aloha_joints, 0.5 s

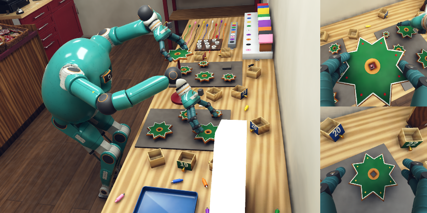R joints 100 63 -45 69 -133 81 -44, 764 -396 84, 58 -30 -75, -40 -92 6, 111, tips 0 -65 145, 12 64 147, -12 64 147. L joints 132 29 -51 78 -115 95 -43, 602 -104 256, 60 -23 -76, -42 -90 -6, 97, tips 0 58 146, 12 -53 147, -12 -60 146. Torso joints 347. Base. Camera 920 -1399 866, -27 79 -56, 96 23 -14
[2.310, 0.507, -0.897, 1.368, -2.015, 1.665, -0.749, 0.77, 0.000, 0.058, 0.146, 0.012, -0.053, 0.147, -0.012, -0.060, 0.146, 1.737, 1.098, -0.789, 1.200, -2.321, 1.410, -0.772, 0.88, 0.000, -0.065, 0.145, 0.012, 0.064, 0.147, -0.012, 0.064, 0.147, 0.347, 0.000, 0.000, 0.000]

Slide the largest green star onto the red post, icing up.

[2.298, 0.510, -0.901, 1.383, -2.020, 1.661, -0.742, 0.63, 0.000, 0.050, 0.146, 0.012, -0.053, 0.147, -0.012, -0.050, 0.148, 1.737, 1.098, -0.789, 1.200, -2.321, 1.410, -0.771, 0.88, 0.000, -0.065, 0.145, 0.012, 0.064, 0.146, -0.012, 0.064, 0.146, 0.347, 0.000, 0.000, 0.000]
